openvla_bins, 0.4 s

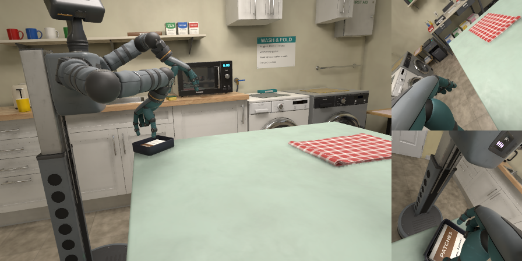R -182 11 893, 5 98 18, -78 -8 63, 48, tips 15 4 124, 15 90 124, 6 44 70, -10 40 62, -22 39 56. L -53 -172 1017, 5 97 25, -97 10 -20, 96, tips 15 12 123, 21 -106 124, 4 -106 125, -13 -107 122, -28 -104 102. Camera 1149, -6 -97 -24

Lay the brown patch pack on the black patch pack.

147 79 97 136 128 127 128 128 128 128 128 128 128 128 127 129 128 128 129 128 128 129 128 128 128 128 128 128 255 128 128 128 128 128 128 128 128 128 128 128 128 128 128 128
